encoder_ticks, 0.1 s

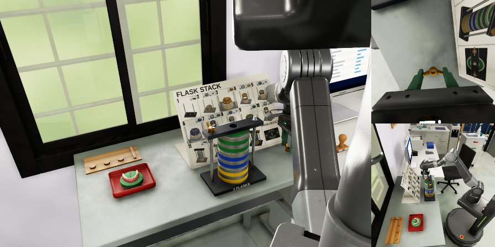R joints -25 55 59 0 66 -109, 662 206 36, 0 0 -100, 72 69 0, 49. Torso joints 366. Camera -347 26 684, 74 47 -48, 51 -86 -7
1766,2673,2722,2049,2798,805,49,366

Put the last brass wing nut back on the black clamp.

1751,2632,2739,2049,2822,770,30,366
